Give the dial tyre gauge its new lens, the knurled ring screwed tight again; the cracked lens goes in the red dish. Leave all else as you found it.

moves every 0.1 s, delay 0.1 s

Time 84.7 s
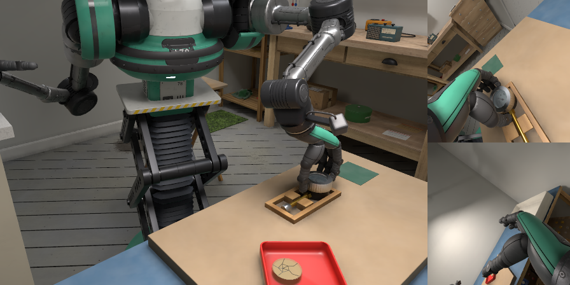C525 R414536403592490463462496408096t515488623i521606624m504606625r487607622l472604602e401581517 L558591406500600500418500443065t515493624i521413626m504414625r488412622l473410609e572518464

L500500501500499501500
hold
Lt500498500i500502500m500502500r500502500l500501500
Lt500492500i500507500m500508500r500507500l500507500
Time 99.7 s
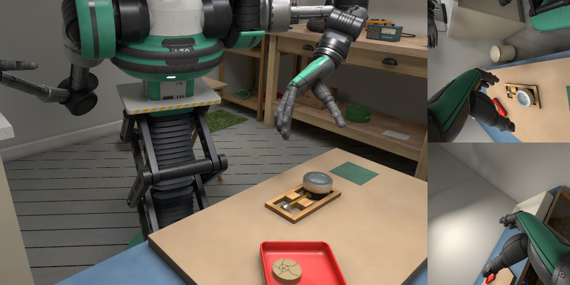C525 R414536403592490463462496408096t515488623i521606624m504606625r487607622l472604602e401581517 L556566416515577438595472489095t516509624i521399626m504398625r488398622l473402606e602519518

hold
hold
hold
hold
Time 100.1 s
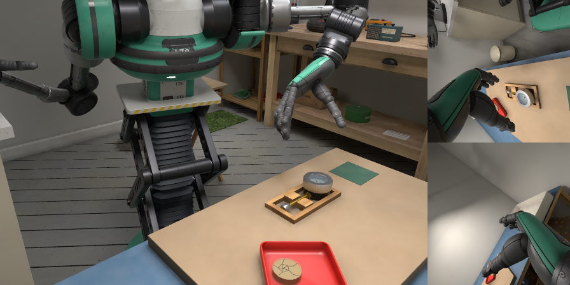C525 R414536403592490463462496408096t515488623i521606624m504606625r487607622l472604602e401581517 L556566416515577438595472489095t516509624i521399626m504398625r488398622l473402606e602519518

done
